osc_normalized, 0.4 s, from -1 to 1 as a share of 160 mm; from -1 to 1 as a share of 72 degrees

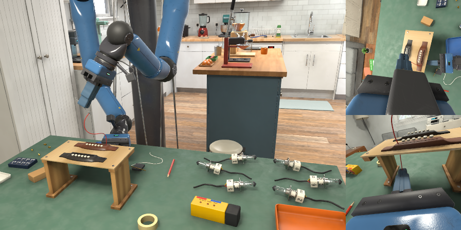R 527 37 880, 97 13 -20, 13 -99 0, 0. L 595 7 1105, 29 -47 -83, -92 10 -38, 1. Base. Camera 1351 414 1350, -92 -18 -34, -18 98 -3

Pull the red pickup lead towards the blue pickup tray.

[-0.375, 0.030, -0.091, -0.039, 0.178, 0.112, 1.00, -0.172, 0.022, -0.234, 0.080, 0.013, 0.031, 1.00, 0.000, 0.000, 0.000]
